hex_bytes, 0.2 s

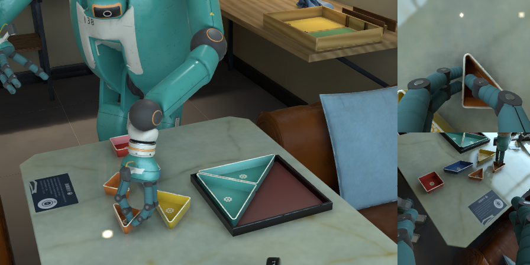R -459 502 1356, 67 68 -29, -24 -17 -96, 126, tips 0 -75 146, 12 74 147, -12 74 147. L -165 715 1029, -15 95 -29, -92 -3 40, 0, tips 0 9 146, 12 -8 147, -12 -8 147. Base. Camera 1441, -1 44 90, 100 3 0

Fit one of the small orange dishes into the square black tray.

8008008008008008000008008008008008008008008008008198027B4800800800FFF80073778780088A7AF80087F7AE800800800
